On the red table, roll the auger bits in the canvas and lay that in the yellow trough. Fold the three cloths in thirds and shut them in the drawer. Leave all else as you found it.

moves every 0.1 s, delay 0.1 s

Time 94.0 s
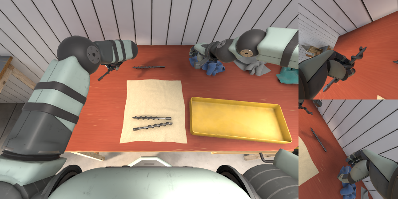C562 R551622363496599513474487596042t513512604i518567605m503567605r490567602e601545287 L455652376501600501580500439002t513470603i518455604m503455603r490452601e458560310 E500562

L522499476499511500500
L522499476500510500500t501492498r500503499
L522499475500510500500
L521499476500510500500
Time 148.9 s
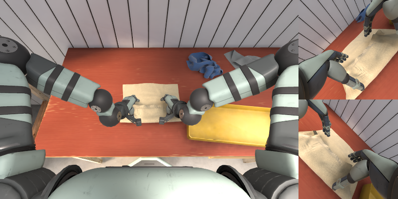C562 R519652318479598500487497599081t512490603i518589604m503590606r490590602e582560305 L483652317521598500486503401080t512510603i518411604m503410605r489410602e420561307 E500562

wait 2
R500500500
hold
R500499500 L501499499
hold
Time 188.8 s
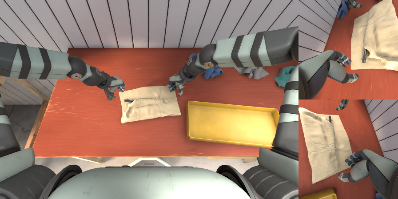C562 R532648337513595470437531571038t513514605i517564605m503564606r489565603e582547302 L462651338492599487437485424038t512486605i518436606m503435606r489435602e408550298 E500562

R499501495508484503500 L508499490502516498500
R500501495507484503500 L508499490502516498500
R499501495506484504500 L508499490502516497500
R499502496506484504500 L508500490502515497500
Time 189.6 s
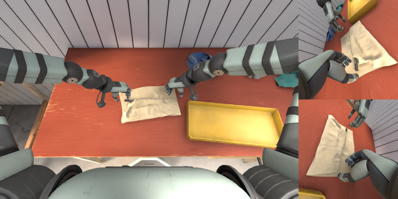C562 R531649335511599493408512537038t513514605i517564605m503564606r489565603e588550299 L468651331495600496409494459038t512486605i518436606m503435606r489435602e406552297 E500562

R499503496502483506500 L507500490502516497500
R499503497502483506500 L507500491501515497500
R499504496502483505500 L508502491501515497500
R499506496502484505500 L508505491502514498500
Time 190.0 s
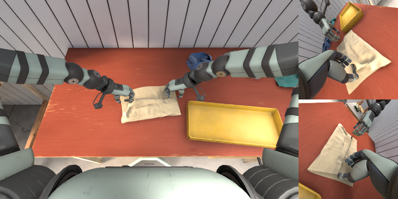C562 R530651334504600498401504513038t513514605i517564605m503564606r489565603e589552300 L472651328499600498402498480038t512486605i518436606m503435606r489435602e407553298 E500562

R499507497502487504500 L506507492502512498500
R500510497501492503500 L504509495501507499500
R500511498 L502511498
R500508498500499500500 L501507499
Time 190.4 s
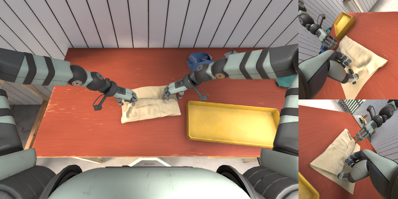C562 R530655333500600500400500501038t513514605i517564605m503564606r489565603e588556301 L474655326500600500400500492038t512486605i518436606m503435606r489435602e409555300 E500562

hold
hold
R500499499
hold
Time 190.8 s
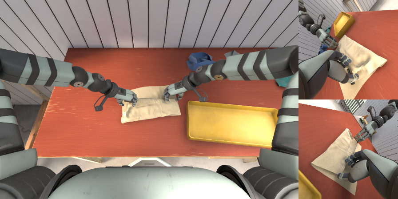C562 R530656333500600500400500500038t513514605i517564605m503564606r489565603e588556301 L474656326500600500400500491038t512486605i518436606m503435606r489435602e409556300 E500562

L500500499
R500500500
hold
R500499500 L500500499
hold
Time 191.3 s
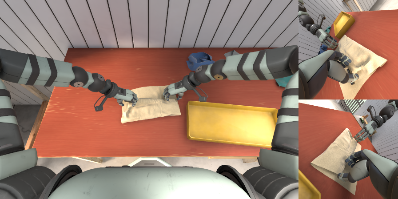C562 R530656334500600500400500500038t513514605i517564605m503564606r489565603e588557301 L474656326500600500400500491038t512486605i518436606m503435606r489435602e409556300 E500562

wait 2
R500501498 L500501499
R500504498 L500504498
R500507498 L500507498
R500508498 L500508498
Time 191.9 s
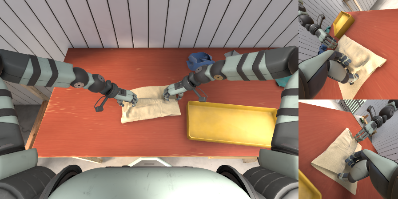C562 R530658333500600500400500500038t513514605i517564605m503564606r489565603e588558302 L474658326500600500400500491038t512486605i518436606m503435606r489435602e409557301 E500562

R500508497 L500508497
R500508497 L500508497
R499508497 L500508497
R499507498 L500507497
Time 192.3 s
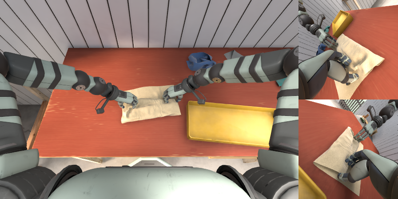C562 R529661333500600500400500500038t513514605i517564605m503564606r489565603e587560303 L474662325500600500400500491038t512486605i518436606m503435606r490435602e410560301 E500562

R500505498 L500505498
R500503498 L500504499
R500502498
Ri501500500
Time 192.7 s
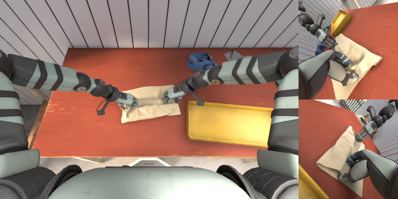C562 R529663332500600500400500500038t513514605i517564605m503564606r489565603e587561303 L474664325500600500400500491038t512486605i518436606m503435606r490435602e410561302 E500562

hold
hold
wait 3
R500499498
Li499500500
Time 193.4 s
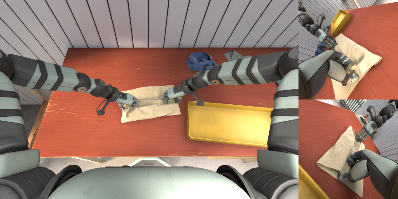C562 R529663332500600500400500500038t513514605i518564605m503564606r489565603e587561303 L474664325500600500400500491038t512486605i518436606m503435606r490435602e410561302 E500562

hold
Li499500499
Rt500503500i500498500m500498500r500498500 Lt500497500i500502500m500503500r500501500
Rt500506500i500495500m500494500r500494500 Lt500494500i501505500m500506500r500505500
hold
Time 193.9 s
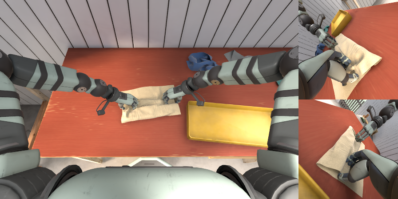C562 R529663332500600500400500500034t513516605i518563605m503562606r489563603e587561303 L474664325500600500400500491034t512484605i517437605m503437606r490437602e410561302 E500562

Rt500506500i500495500m500494500r500494500 Lt500495500i500505500m500506500r500505500
Rt500505500i500494500m500494500r500494500 Lt500495500i500506500m500506500r500505500
Rt500505500i500494500m500494500r500494500 Lt500495500m500506500r500505500
Rt499505500i500494500m500494500r500494500 Lt500495500i500506500m500506500r500505500
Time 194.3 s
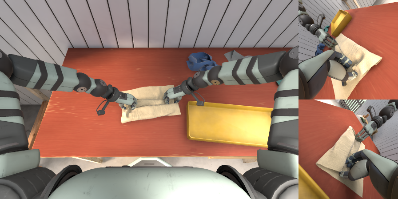C562 R529663332500600500400500500021t513522605i518557606m503555606r489555603e587561303 L474664325500600500400500491021t512478605i518444606m503445606r490443602e410561302 E500562

Rt499505500i500494500m500494500r500494500 Lt500495500i500506500m500506500r500505500
Rt500506500i500494500m500494500r500494500 Lt500495500i500506500m500506500r500505500
Rt500506500i500493500m500494500r501494500 Lt500494500i500506500m500507500r500505500
Rt500506499i500493499m500494499r501494499 Lt500494500i500506500m500507500r500505500
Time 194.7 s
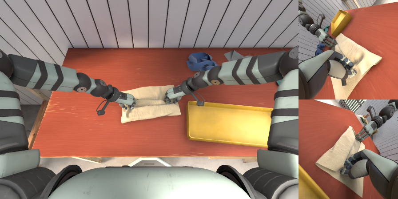C562 R529663332500600500400500500008t513528605i518551606m503548606r489548603e587561303 L474664325500600500400500491008t513472605i518450606m503452606r490449602e410561302 E500562

Rt500506499i500493499m500494499r500494499 Lt500494500i500506500m500507499r500505500
Rt500506500i500493500m500494500r500494500 Lt500494500i500507500m500507499r500505500
Rm500495500 Lt500494500i500507499m500506499r500505500
Rt500505500i500494499m500495500r500495500 Lt500492499i500508497m500505499r500505500
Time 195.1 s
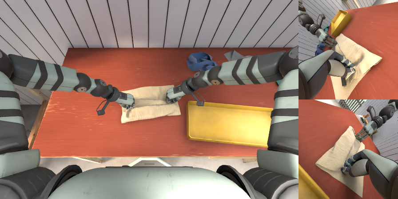C562 R529663332500600500400500500000t513534605i518545606m503541606r490541603e587561303 L474664325500600500400500491000t512468606i518455606m503458606r490455602e410561302 E500562

Rt500507499i500493498 Lt500491499i500505499m500502499r500505500
Rt502518493i499489496m501495497 Lt502479492i498512495m501506496r500506500
Rt504533483i497480490m502491494 Lt505466481i497520490m502511493r500504500
Rt507543472i496474485m502487492 Lt507455471i496528484m502516491
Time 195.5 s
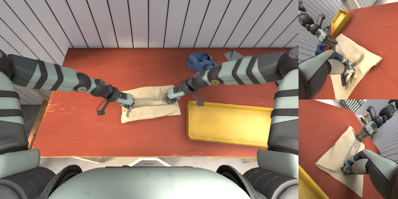C562 R529663332500600500400500500000t512538605i519544606m503538605r489538602e587561303 L474663325500600500400500491000t512466606i518456606m503459606r489461602e410561302 E500562

Rt507540474 Lt507456472
Lt507458473
Rt507528480i497478487
Rm501494496
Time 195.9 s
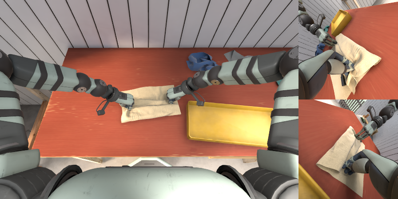C562 R529663332500600500400500500000t511551600i518539604m504533602r489538602e587561303 L474664325500600500400500491000t513461604i519454607m503460606r489462602e410561302 E500562

Rt507524482
hold
hold
hold
R500497498 L500497498
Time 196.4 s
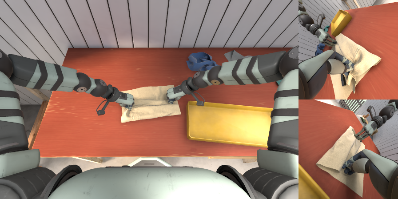C562 R529663332500600500400500500000t511551600i518539604m504533602r489538602e587561303 L474664325500600500400500491000t513460604i519454607m503460606r489462602e410561302 E500562

R500495498 L500495497
R500492497 L500492496
R500491496500501500500 L500491495
R500490496e504495497 L500490495
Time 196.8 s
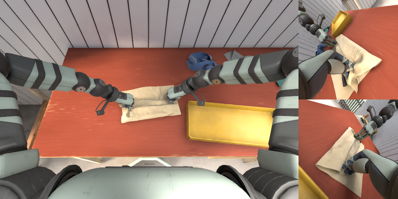C562 R529660331500600500400500501000t511551600i518539604m504533602r489538602e588559302 L474661323500600500400500491000t512460604i519454607m503460606r489462602e409559301 E500562

R500490496e504496497 L500490495
R500490496e504496497 L500491496
R500492496 L500492496
R500494497 L500493496
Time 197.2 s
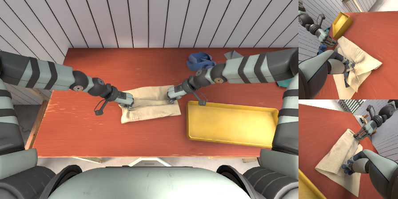C562 R529657330500600500400500501000t511551600i518539604m504533602r489538602e589557301 L474658322500600500400500491000t513459604i519454607m503460606r489462602e408556300 E500562

R499495497t501486506i500503501m499509503r500504500 L500495497500501500500
L500497498
Rt501487505i501502500m499509503
Rt500489503
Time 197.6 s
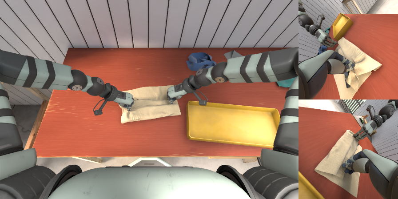C562 R529656330500600500400500501000t511547602i519543605m504534601r489541602e590556300 L474656322500600500400500492000t513459604i520454607m503460606r489462602e408555299 E500562

Ri501500499
Rt499489503m498508503
Rt499492503i500499500m498507503
Rt498492503i500498500
Rt498493502i501498500
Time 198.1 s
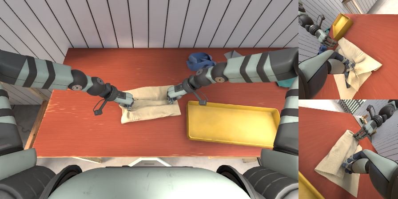C562 R529656330500600500400500501000t512547601i520542605m504536601r489542602e590556300 L474656322500600500400500492000t512459604i520455607m503460606r489462602e408555299 E500562

Rt498492502i501499500
hold
Rm499506503
hold
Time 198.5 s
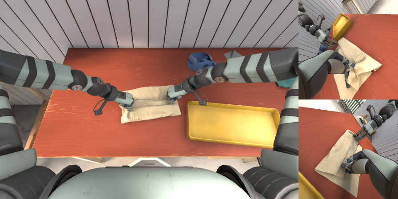C562 R529656330500600500400500501000t512546601i521541605m504536601r489542602e590556300 L474656322500600500400500492000t512459604i520454607m503460606r489462602e408555299 E500562

hold
Rt497493502
hold
hold
Rt497494502
hold
hold
Rt496494502i501500500
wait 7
R501498499t496492502i500501501m499507503r500502500 L500497498
R501497499t496482504i500510503m498515504r500509501 L500495496
R501496498t496470504i500522502m498526504r500518501 L500492493
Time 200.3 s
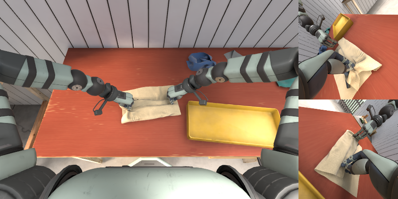C562 R529655330500600500400500501000t513545601i522543606m503537601r489544602e590556300 L474655321500600500400500492000t512459604i520454607m503460606r489462602e408555299 E500562

R501495498500501500500t496469503i500524500m499526503r500520500 L500490492
R501495498t498476501i500519500m501519501 L500489491e495495495
R501495498t501488500i500510499m501510500r500510499 L500490491e494496495
R501495498500501500500i498503499 L500489491500499500500
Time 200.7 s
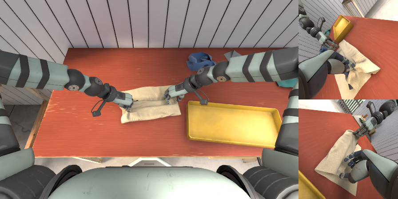C562 R530654329500600500400500502040t509513604i522567607m503565604r489564602e591555299 L474651318500600500400500492000t513459604i520454607m503460606r489462602e406552297 E500562

R501494498t502498500 L500490492
R501495498i497500499 L500490492
R501495499501501500500 L500491493
Rt501500500 L500493494
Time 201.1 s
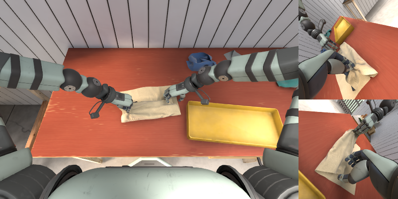C562 R530652329500600500400500503043t511512604i519567606m503567604r489567602e592553299 L474648315500600500400500491000t513459604i520454607m503460606r489462602e404549295 E500562

R500497499i499500500m501500501 L500495496
L500497497
R500499499t501500500
hold
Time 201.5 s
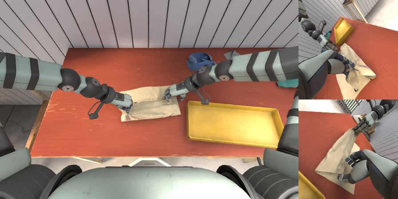C562 R530651329500600500400500504043t512512604i518567606m504567605r489567602e592553298 L474646314500600500400500491000t513459604i520454607m503460606r489462602e404549294 E500562

hold
R500499499500504500500
R500499498500508500500
R499500498500513500500
R499500498500517500500
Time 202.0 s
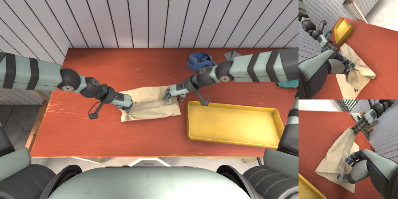C562 R530651329500600500401500511043t512512604i518567606m504567605r489567602e593553297 L474646314500600500400500491000t513459604i520454607m503460606r489462602e404549294 E500562

R498500498500518500500
R498500498500518500500
R498500498500518500500
R499500498500518500500
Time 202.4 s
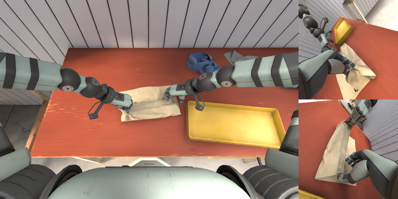C562 R529652329500600500407500536043t512512604i518567606m504567605r489567602e596554296 L474646314500600500400500491000t513459604i520454607m503460606r489462602e404549294 E500562

R499500498500518500500
R498500498500518500500
R498501498500518500500
R498501498500518500500e497504503
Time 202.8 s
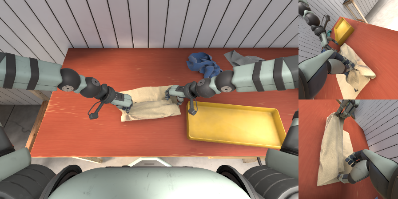C562 R529652328500600500419500559043t512512604i518567606m504567605r489567602e596554296 L474646314500600500400500491000t513459604i520454607m503460606r489462602e404549294 E500562

R498501498500518500500
R498500498500518500500
R499501498500518500500
R498501498500518500500
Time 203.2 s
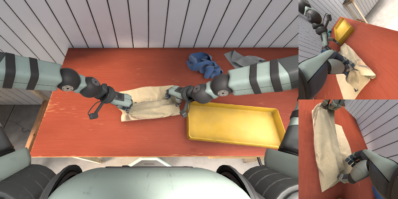C562 R528652328500600500438500578043t512512604i518567606m504567605r489567602e593555298 L474646314500600500400500491000t513459604i520454607m503460606r489462602e404548294 E500562

R498502498500518500500
R498503498500518500500
R499505498500516500500
R499506498500514500500
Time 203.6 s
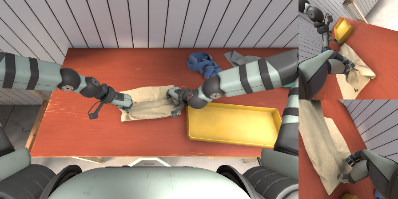C562 R528654328500600499460500591043t512512604i518567606m504567605r489567602e586555302 L474646314500600500400500491000t513459604i520454607m503460606r489462602e404548294 E500562

R500506498500512500500
R500505498500509500500
hold
hold
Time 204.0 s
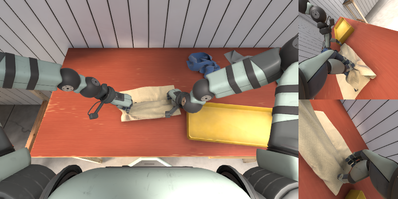C562 R528656327500600499474501597043t512512604i518567606m504567605r489567602e581556305 L474646314500600500400500491000t513459604i520454607m503460606r489462602e404548294 E500562

hold
R501502499
R501505500e502508501
R501508500501501499500e500510502
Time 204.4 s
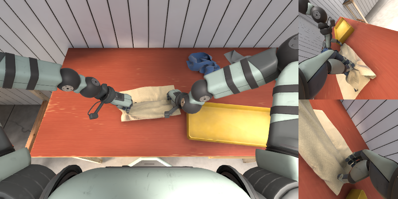C562 R528657327500600499474501597043t512512604i518567606m504567605r489567602e581557305 L474646314500600500400500491000t513459604i520454607m503460606r489462602e404548294 E500562

R501509501
R501510500
R501509500
R500507500
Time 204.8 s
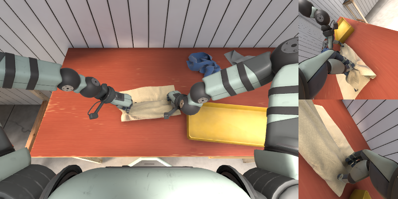C562 R528661328501600500475500597043t512512604i518567606m504567605r489567602e581561306 L474646314500600500400500491000t513459604i520454607m503460606r489462602e404548294 E500562

R500504500
R500502500
hold
Rt500501500
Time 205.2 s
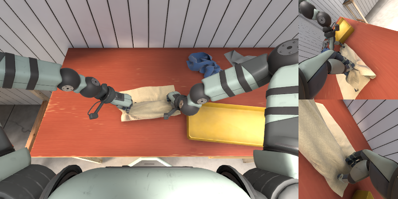C562 R528663329501600500475500597043t512511604i518567606m504567605r489567602e580562306 L474646314500600500400500491000t513459604i520454607m503460606r489462602e404548294 E500562

hold
Rt500502500i499498500m500498500r500498500
Rt500505500i499495500m500495500r500495500
Ri500495500m500495500
Rt500505500i500494500m500495500r500495500
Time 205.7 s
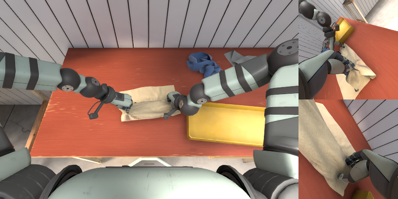C562 R528663328501600500475500597036t512515604i517563606m504563605r489563602e580562306 L474646314500600500400500491000t513459604i520454607m503460606r489462602e404548294 E500562

Rt500504500i500494500m500495500r500495500
Rt500504500i500494500m500495500r500495500
Rt500504500i500494500m500495500r500495500
Rt500504500i500494500m500495500r500495500
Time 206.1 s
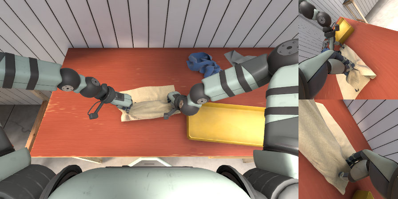C562 R528663329501600500475500597027t512518605i518558606m504557605r489558602e580562306 L474646314500600500400500491000t513459604i520454607m503460606r489462602e404548294 E500562

Rt500505500i500493500m500495500r500495500
Rt500506500i500492499m500494500r500495500
Rt500502500i500490499m500494500r500495500
Ri500490499m500493499r500495500
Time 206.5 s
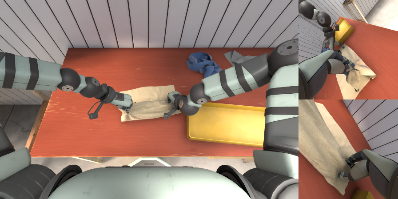C562 R528662329501600500475500597025t512516605i518554607m504553606r489552602e580562306 L474646314500600500400500491000t513459604i520454607m503460606r489462602e404548294 E500562

Ri500496499m500493499r500495500
Rm500493499r500495500
Rm500493499r500495500
Rt500505499m500493499r500495500
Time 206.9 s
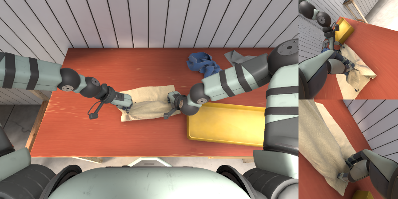C562 R528663329501600500475500597024t513513605i518551606m504549607r489546602e580562306 L474646314500600500400500491000t513459604i520454607m503460606r489462602e404548294 E500562

Rt501522495i499489496m500494496
Rt503537488i499481492m500490494
Rt505548478i498474487m501486491
Rm501485492
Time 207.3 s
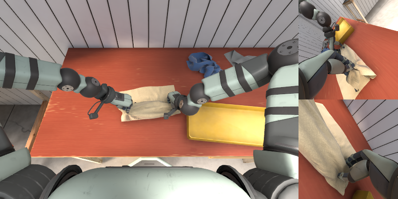C562 R528663329501600500475500597022t514514605i523549606m503549606r489542602e580562306 L474646314500600500400500491000t513459604i520454607m503460606r489462602e404548294 E500562

R500500498i493476488r500499500
Ri496474487m501483492r500498500
Rt506546478i497472487m504482492r500497500
Rt506546478
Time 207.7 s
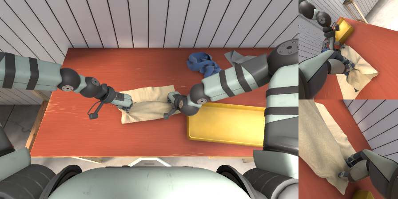C562 R528663328501600500475500597022t512517605i518551606m502551607r489541602e580562306 L474646314500600500400500491000t513459604i520454607m503460606r489462602e404548294 E500562

Ri498471486m502480491
Rt506548477i498470485r500498500
R501498498500499500500m505480491
R501496497 L500499498
